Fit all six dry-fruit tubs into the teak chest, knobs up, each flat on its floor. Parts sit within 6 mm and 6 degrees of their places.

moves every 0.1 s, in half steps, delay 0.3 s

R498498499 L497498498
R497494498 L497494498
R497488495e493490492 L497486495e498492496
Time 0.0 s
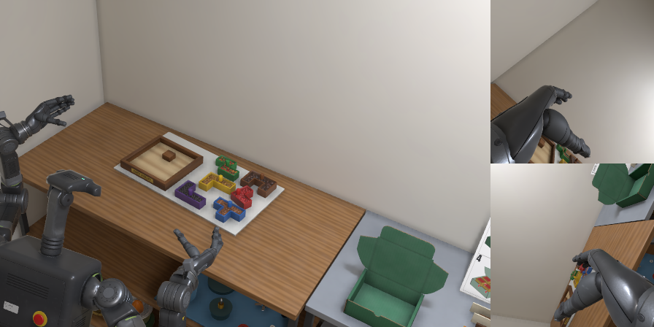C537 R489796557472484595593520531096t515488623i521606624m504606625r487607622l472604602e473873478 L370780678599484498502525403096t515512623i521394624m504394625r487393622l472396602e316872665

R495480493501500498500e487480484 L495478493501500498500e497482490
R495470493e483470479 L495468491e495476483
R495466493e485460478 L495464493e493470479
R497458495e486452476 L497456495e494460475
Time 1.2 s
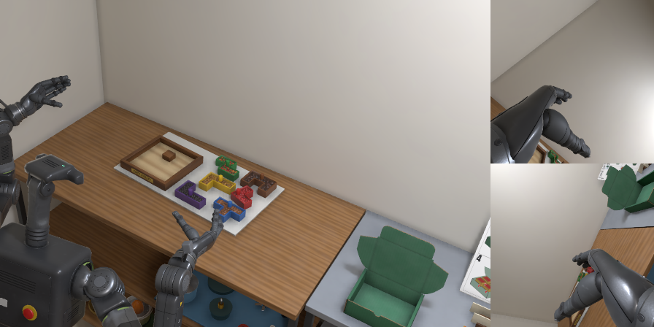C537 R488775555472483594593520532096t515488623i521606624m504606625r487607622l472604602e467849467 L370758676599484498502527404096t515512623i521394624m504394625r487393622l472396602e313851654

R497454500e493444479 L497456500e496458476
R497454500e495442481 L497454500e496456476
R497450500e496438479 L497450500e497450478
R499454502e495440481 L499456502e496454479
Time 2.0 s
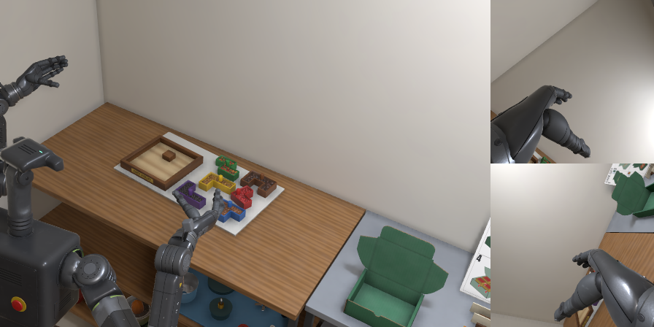C537 R488758555471483594593519532096t515488623i521606624m504606625r487607622l472604602e465828460 L369740676599484498502527404096t515512623i521394624m504394625r487393622l472396602e312835646

R499456502e498444486 L498458503e498458483
R499456502e497444485 L499458502e498456483
R499454502e498442486 L499456502e497454485
R498454503497500500500e498440486 L499456504e498454486
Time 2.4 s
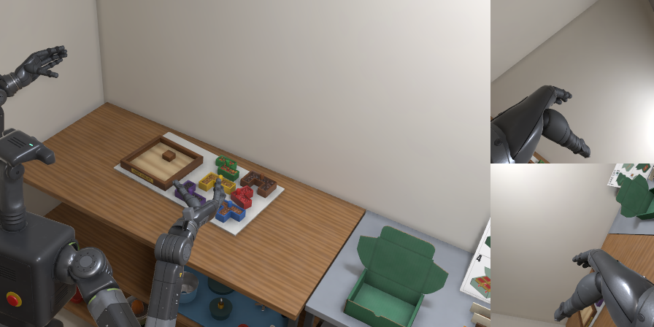C537 R488749555471483594593519532096t515488623i521606624m504606625r487607622l472604602e465817456 L370732676599484498502527404096t515512623i521394624m504394625r487393622l472396602e312825643

R498458503e497444488 L498460506e498456486
R499456504e497444488 L499460504498500499500e498456486
R499452504e497442488 L499456504e500452487
R499452504e497440488 L499454504e499450489
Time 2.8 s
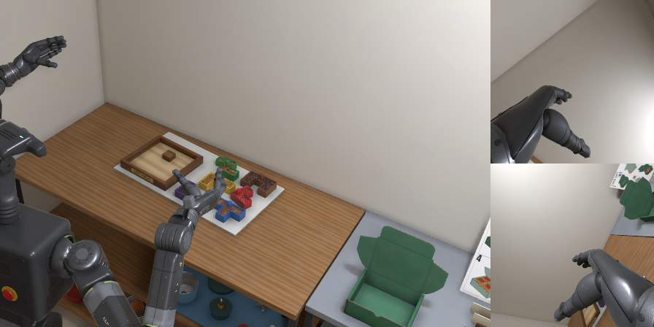C537 R488739555471484594593519532096t515488623i521606624m504606625r487607622l472604602e464803453 L370722676599484498502527404096t515512623i521394624m504394625r487393622l472396602e311814639

R499454504e496442489 L499456504e499452489
R499454504e496442489 L499456504e500452490
R499454504e496442489 L499456504e500452490
R499452504e496440489 L498456506499500502500e499450492
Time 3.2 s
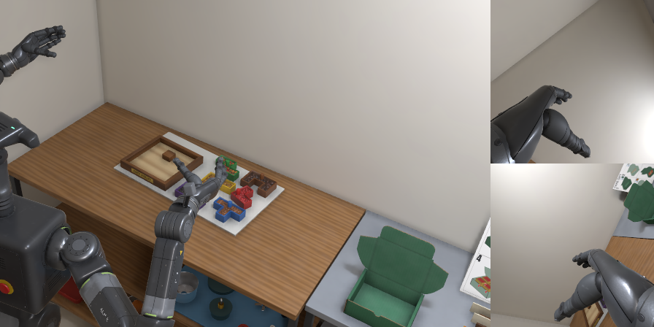C537 R488731555471484594593519532096t515488623i521606624m504606625r487607622l472604602e464794451 L370714676599483498502526404096t515512623i521394624m504394625r487393622l472396602e311807637

R499454504e495442491 L499458504e499452492
R498450503e495440491 L499454504e501450493
R498450503e495438491 L499454504e501452493
R499454504e493438489 L499454504e499452494
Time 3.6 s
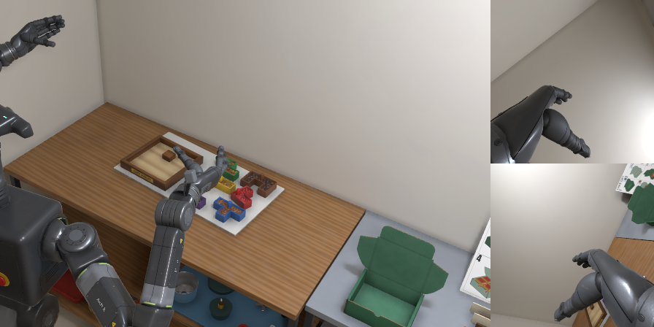C537 R488721556471484594593519532096t515488623i521606624m504606625r487607622l472604602e463779449 L370705677599484498502526403096t515512623i521394624m504394625r487393622l472396602e311795635

R499460504499502502500e490442490 L499460504e499458494
R499466504e489448489 L499468504e498466493
R498472503e489458491 L498476503e499474494
R499480502e491470493 L498482503
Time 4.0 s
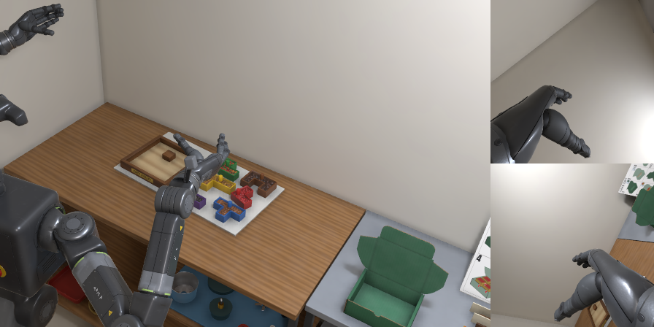C537 R489712556472484595593520531096t515488623i521606624m504606625r487607622l472604602e462767447 L370696677599484498502526403096t515512623i521394624m504394625r487393622l472396602e311786634

R499490502e494484495 L498492503
Re497492498 L498496503
L497496500498500499500
hold
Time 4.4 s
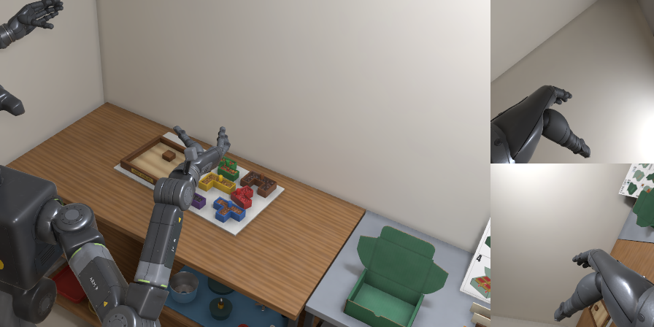C537 R489709556472484595593520531096t515488623i521606624m504606625r487607622l472604602e460761445 L370693678599484498502526403096t515512623i521394624m504394625r487393622l472396602e311782633

L498498503
hold
B500500499
B503498494
B508494484
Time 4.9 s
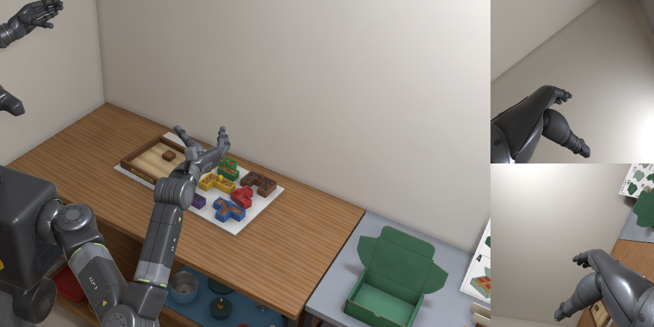C537 R489708556472484595593520531096t515488623i521606624m504606625r487607622l472604602e459760445 L370692678599484498502525403096t515512623i521394624m504394625r487393622l472396602e311782633

B514489471
B519485460
B524481450
B528477441
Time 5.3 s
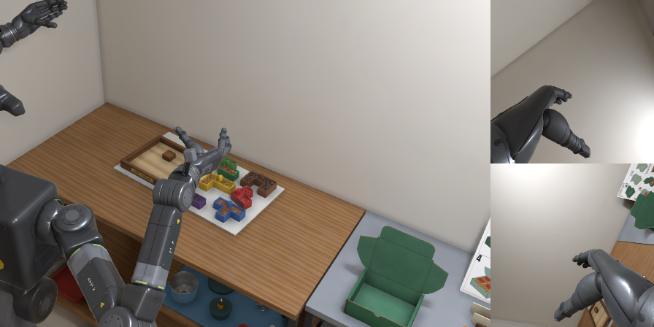C537 R491708552476484596594520527096t515488623i521606624m504606625r487607622l472604602e459760443 L378692679598483494498525403096t515512623i521394624m504394625r487393622l472396602e318782637

B530474433
B533471426
B535469422
B537467418
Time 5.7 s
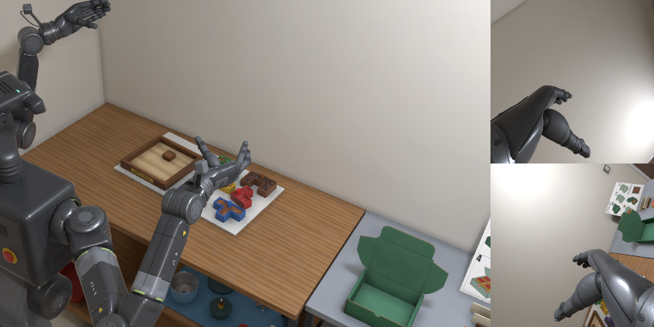C537 R504708541490484598597520514096t515488623i521606624m504606625r487607622l472604602e457760438 L409692682597484480485525404096t515512623i521394624m504394625r487393622l472396602e339782646

B538467416
B538467416
B537468420
B535469423
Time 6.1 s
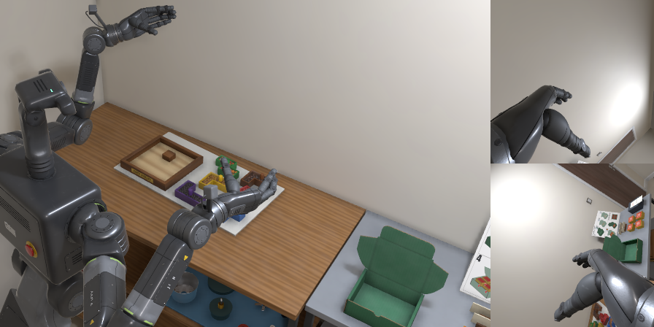C537 R520708517512484598598520491096t515488623i521606624m504606625r487607622l472604602e451760428 L459692676590484459464525410096t515512623i521394624m504394625r487393622l472396602e381782657

B533472428
B530474434
B526478444
B522482452
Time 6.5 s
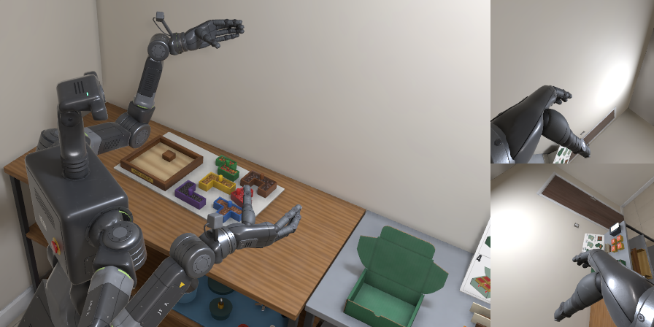C537 R531708491534484593593520470096t515488623i521606624m504606625r487607622l472604602e442760419 L508692659578484440444525421096t515512623i521394624m504394625r487393622l472396602e428782658

R495496503 B517487463
B512491474
B507495486
hold
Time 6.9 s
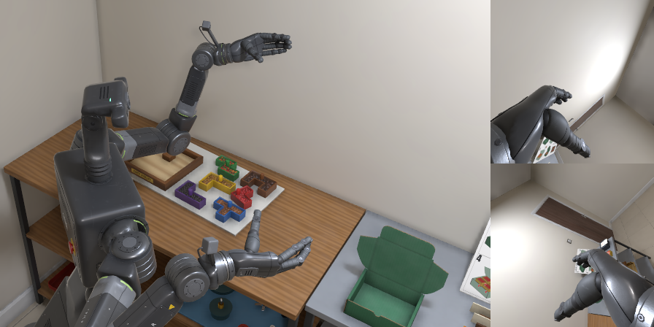C537 R535709469549484586587520454096t515488623i521606624m504606625r487607622l472604602e434760413 L540692639567484427432525431096t515512623i521394624m504394625r487393622l472396602e466782651

hold
hold
hold
hold
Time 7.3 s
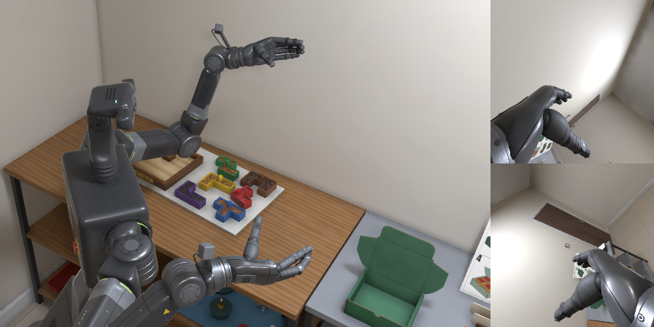C537 R534708467551484585586520452096t515488623i521606624m504606625r487607622l472604602e433760413 L544692636565484426430525433096t515512623i521394624m504394625r487393622l472396602e471782650

hold
hold
hold
hold
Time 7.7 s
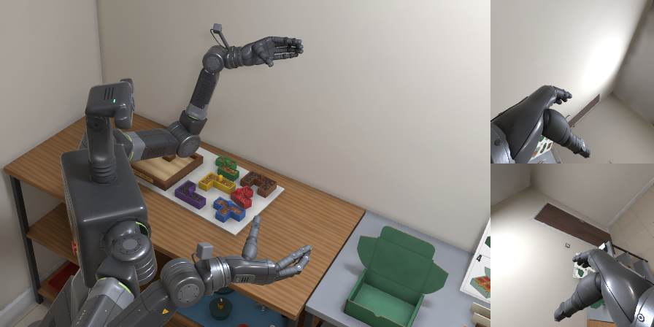C537 R534708467551484585586520452096t515488623i521606624m504606625r487607622l472604602e433760413 L543692636565484426430525433096t515512623i521394624m504394625r487393622l472396602e471782649

Lm500501500
Li498500500m500515500r500508501l500501501
Li496500500m500547485r500538496l502520507
Li495500500m501555465r502563471l505552498
Lm502542453r502554450l507562471
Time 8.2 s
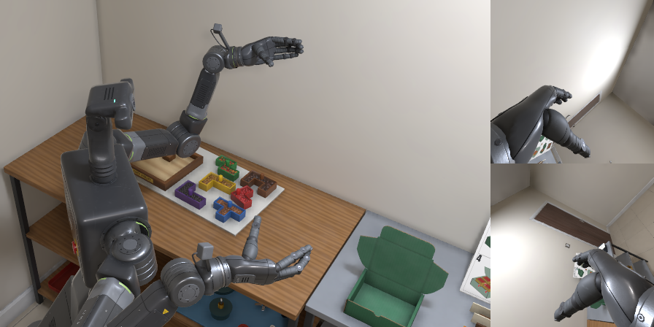C537 R534708467551484585586520452096t515488623i521606624m504606625r487607622l472604602e433760413 L543692636565484426430525433096t515512623i521394624m504394625r487393622l472396602e471782649

Li498500500m502518464r502527451l505541452
Lr501505473l502514462
Ll500500482
Lr500499497
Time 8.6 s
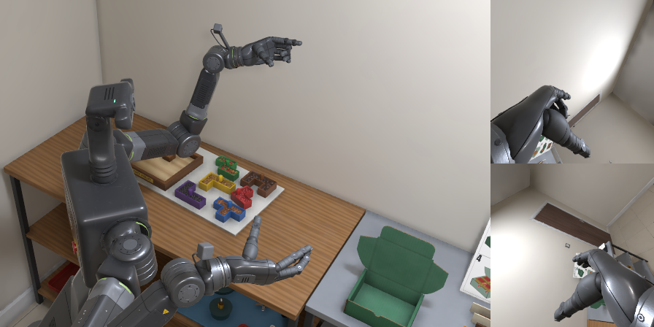C537 R534708467551484585586520452096t515488623i521606624m504606625r487607622l472604602e433760413 L544692636565484426430525433073t515512623i516395624m505452592r489455594l477448600e471782649

L502502504l501500498
L504512511500498503500l501499499
L509534525501496506500
L512560543503494510500
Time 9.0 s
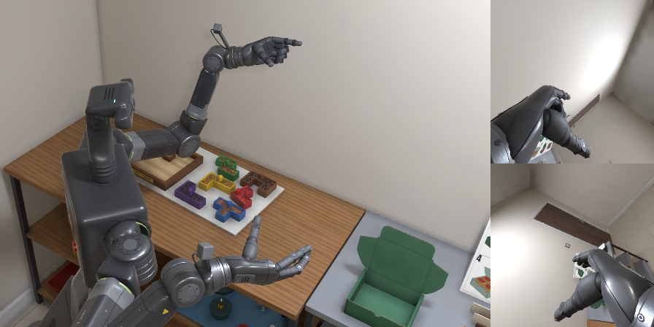C537 R534708467551484585586520452096t515488623i521606624m504606625r487607622l472604602e433760413 L543692636565484426430525433071t515512623i516395624m506457575r490460567l478461561e471782649

L514588560503492512500e471546505
L514610572505490517500e463554504
L513636581505488522500e451564504
L505656588509488525500e437566509
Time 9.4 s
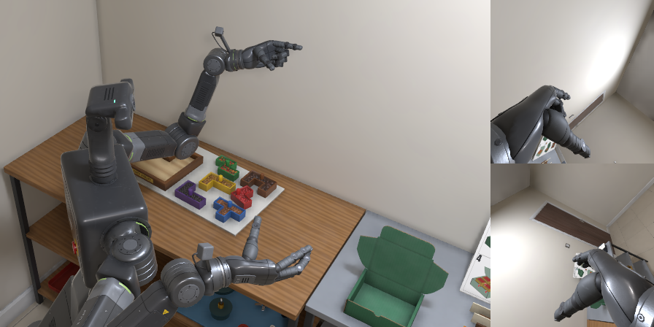C537 R534708467551484585586520452096t515488623i521606624m504606625r487607622l472604602e433760413 L545700641568488428431523431071t515512623i516395624m506457575r490459566l479461560e466787651

L491672592511488529500e427570506
L477686594512488530500e417568506
L462692590514488534500e408564504
L449696584516490535500e400558500
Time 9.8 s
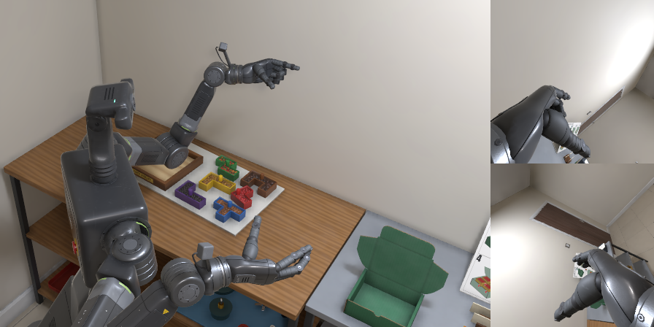C537 R534708467551484585586520452096t515488623i521606624m504606625r487607622l472604602e433760413 L547724655574499432433517427071t515512623i515395624m506457575r490459566l479461560e459797652

L434690578518492535500e398548501
L422680571518496535500e396540500
L412666563517496534500e397530498
L408650555517498534500
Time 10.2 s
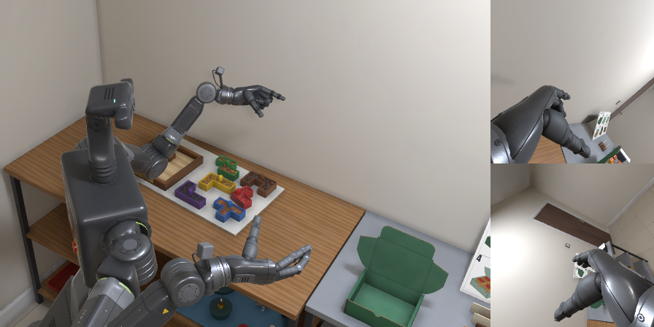C537 R534708467551484585586520452096t515488623i521606624m504606625r487607622l472604602e433760413 L541763673577522440437510423071t515512623i515394624m506457575r490459566l479461560e441810652

L409632545516500531500
L413612536516502528500
L421592529514504524500
L433570524510504520500
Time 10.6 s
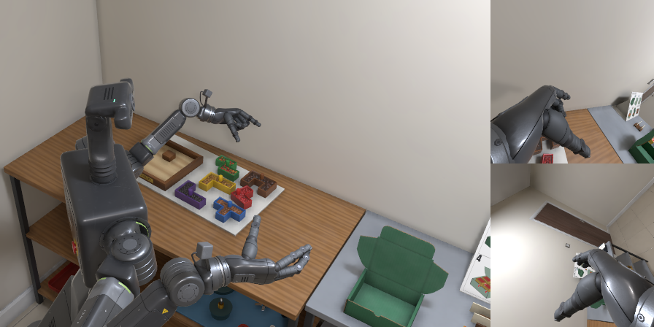C537 R534708467551484585586520452096t515488623i521606624m504606625r487607622l472604602e433760413 L523798686571546446437505422071t515512623i515394624m506457575r490459566l479461560e420817651

L448552518508504516500
L466536511506502512500
L482518506
L493506502
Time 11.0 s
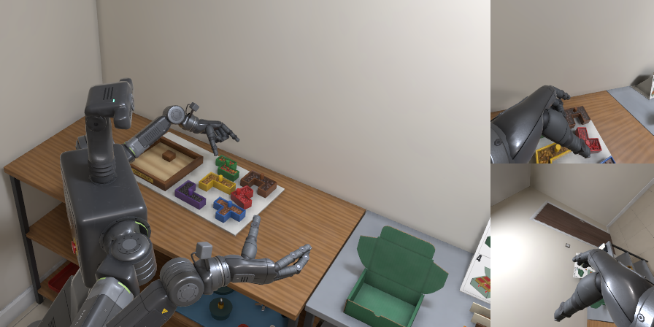C537 R534708467551484585586520452096t515488623i521606624m504606625r487607622l472604602e433760413 L505819693560563450435501424071t515512623i515394624m506457575r490459566l479461560e404817650

hold
hold
hold
hold
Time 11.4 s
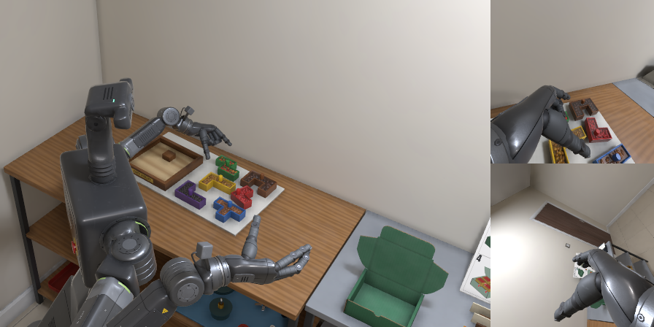C537 R534708467551484585586520452096t515488623i521606624m504606625r487607622l472604602e433760413 L501823694557566451435500424071t515512623i515394624m506457575r490459566l479461560e402817650

hold
L504500501
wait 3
L503504502t500496501i500503501
L503512502t500491501i500509501
L502522501t500489501i500511501
L502532501t500487500i500512500
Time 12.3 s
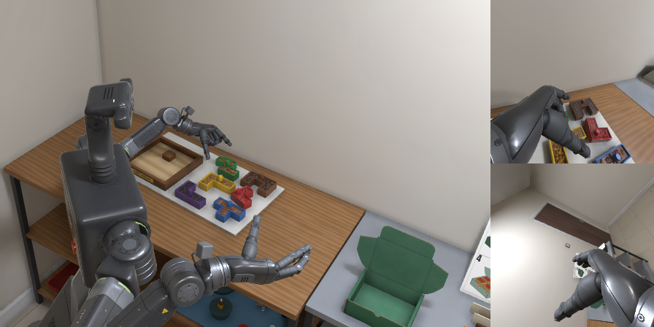C537 R534708467551484585586520452096t515488623i521606624m504606625r487607622l472604602e433760413 L501823694557566451435500424071t515512623i515394624m506457575r490459566l479461560e403817650

L502538501t500488500i500513500
L502540501t500487500i500513500
L502538501t500486500i500513500
L502538501t500487500i500512500
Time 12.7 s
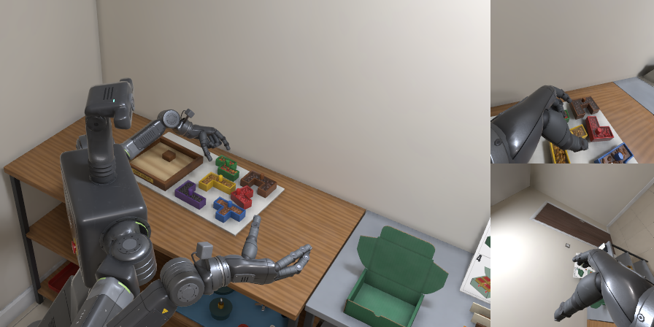C537 R534708467551484585586520452096t515488623i521606624m504606625r487607622l472604602e433760413 L501827694557566451435500424053t515500624i516407625m506457575r490459566l479461560e403818649

L502538501t500490500i500511500
L502540501t500493500i500504500
L502538501t500499500i500503500
L502536501t500498500i499502500
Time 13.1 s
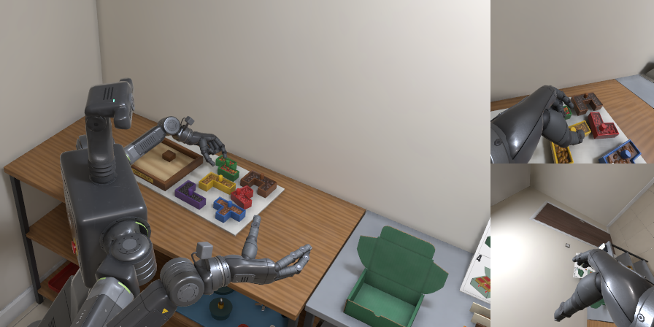C537 R534708467551484585586520452096t515488623i521606624m504606625r487607622l472604602e433760413 L501836694557566451435500424026t515482624i516425625m506457575r490459566l479461560e403821646

L503528500t500494499i500508499m500500499r500500499l500500499
L503520500t500499500i500501500m500499500r501500500l500501500
Lt500492499i501507499m500499499l500500499
Lt500501500i500497500m500500501r500500501l500500501
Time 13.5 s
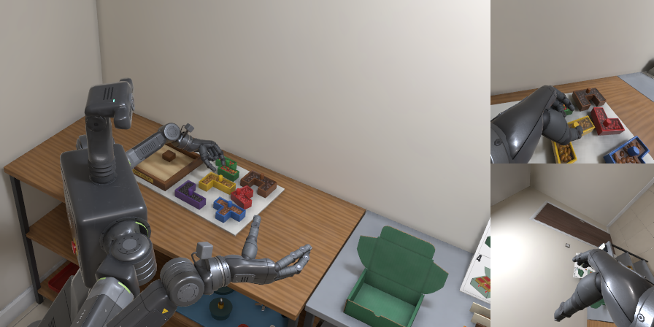C537 R534708467551484585586520452096t515488623i521606624m504606625r487607622l472604602e433760413 L501842694557566451435500424020t515479624i515429625m506457574r490459566l479461560e404822645

hold
Li499496501
hold
L504512498t500496500i500503500
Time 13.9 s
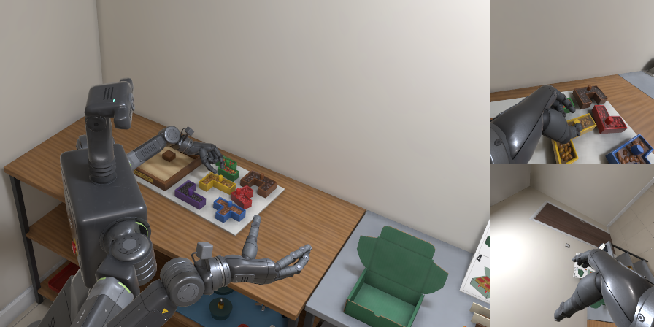C537 R534708467551484585586520452096t515488623i521606624m504606625r487607622l472604602e433760413 L501845694557566451435500424012t515473624i516434625m506456574r491460566l479461559e405823644

L512532491502502501500i500505500
L516542487i500505500
L512536491t500497500i500505500
L505522497t500497501i500505500
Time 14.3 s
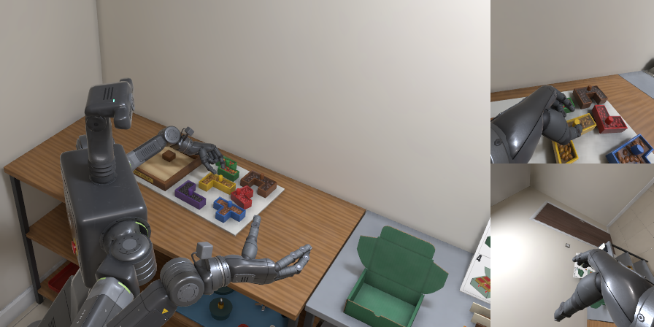C537 R534708467551484585586520452096t515488623i521606624m504606625r487607622l472604602e433760413 L501845694557566451435500424016t515475624i515430626m506457575r490459566l478461560e405823644

Li500505500
Lt500496500i501505500
L502500501t500494500i500501500
Lt500494500
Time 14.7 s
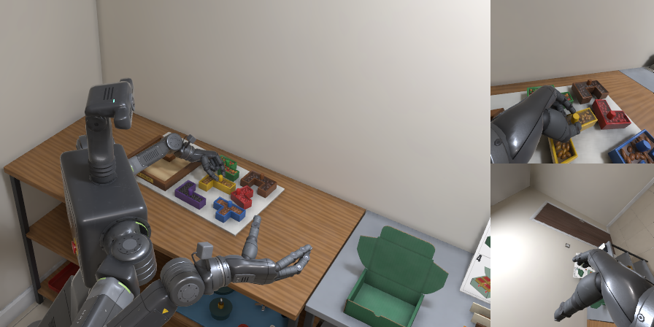C537 R534708467551484585586520452096t515488623i521606624m504606625r487607622l472604602e433760413 L503853692556567451434500425008t515470625i515437626m506457575r490459566l478461560e407825642

Lt500497499i500505499m500500499r500500499l500500499
Lt500494498i501510497m500500498r500500498l500500498
Lt500491496i502515495m500500497r500500497l501500497
Lt501489496m500500497r500500497
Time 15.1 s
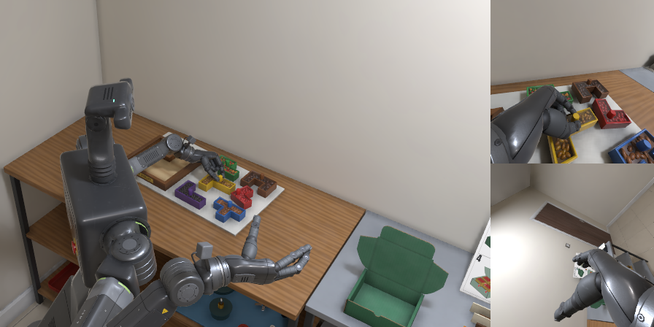C537 R534708467551484585586520452096t515488623i521606624m504606625r487607622l472604602e433760413 L503853692556567451434500425003t515466625i515438626m506457575r490459566l478461560e407825642

L502496501t501488496m500500497r500500497l501499497
L502480501i502512496m500500497r500500497
L500460503m500500497r500500497l501500498
L498434503500498500500m500500497r500500497l500500498
L492420504499494502500
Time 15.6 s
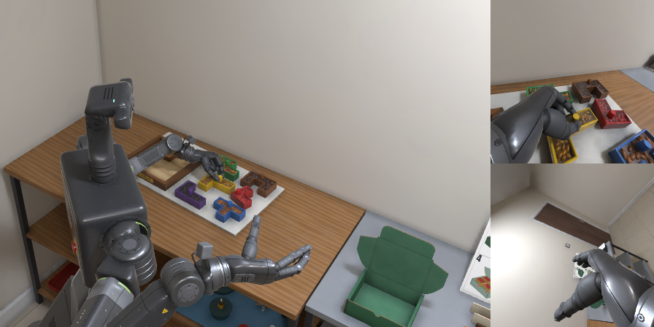C537 R534708467551484585586520452096t515488623i521606624m504606625r487607622l472604602e433760413 L503852692556567451434500425003t515467624i516441625m507457571r490460562l479460556e406824642

L477428510499486502500m500500497r500499497l500500498
L458452515497476500500
L440476521497468500500m500500497r500499498l500499498
L430490524497462500500
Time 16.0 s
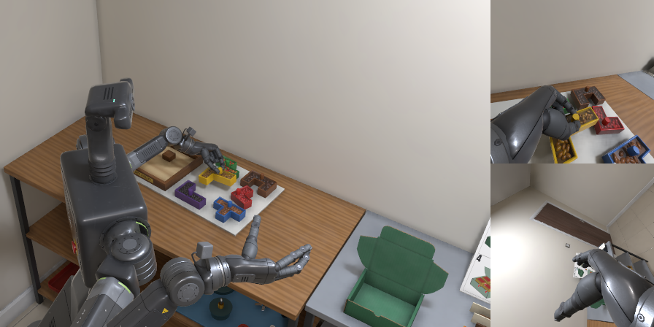C537 R534708467551484585586520452096t515488623i521606624m504606625r487607622l472604602e433760413 L502839693557567452436500423003t515467624i516442625m507456568r490460559l479460554e402822644

L426498526499458502500
L426500526499458502500m500499498r499499499l500499499
L427500524499458502500
L427502524498458503500
